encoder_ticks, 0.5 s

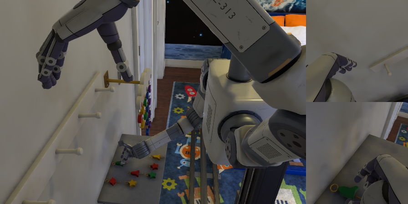R joints 2 24 -28 78 153 65 -41, 488 -358 37, 50 2 -87, 4 -100 0, 21, tips 15 22 124, 16 72 126, 6 44 74, -10 40 66, -22 39 60. L joints 0 136 43 73 125 -96 15, 413 368 921, 0 0 -100, -100 0 0, 96, tips 15 12 123, 21 -106 124, 4 -106 125, -13 -107 122, -28 -104 102. Torso joints 941. Base. Camera 310 763 1120, 1 -85 -53, -100 -1 0
2067,2319,1734,2936,3792,2791,1582,21,15,22,124,16,72,126,6,44,74,-10,40,66,-22,39,60,2043,3596,2534,2877,3468,960,2222,96,15,12,123,21,-106,124,4,-106,125,-13,-107,122,-28,-104,102,941,0,0,2048

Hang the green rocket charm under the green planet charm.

2104,2283,1740,2843,3765,2744,1592,11,15,29,124,16,63,126,6,44,74,-10,40,66,-21,39,59,2043,3595,2534,2878,3468,960,2223,96,15,12,123,21,-106,124,4,-106,125,-13,-107,122,-28,-104,102,941,0,0,2048
